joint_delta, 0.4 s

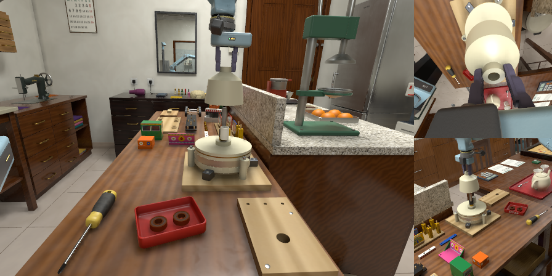R joints 17 49 26 57 -48 94 -83, 700 -69 314, -1 0 -100, 86 -51 -1, 31. Torso joints 582. Base. Camera 323 -576 312, 53 79 -31, 84 -55 2

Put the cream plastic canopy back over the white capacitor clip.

R511521502550520414546490 B500500500
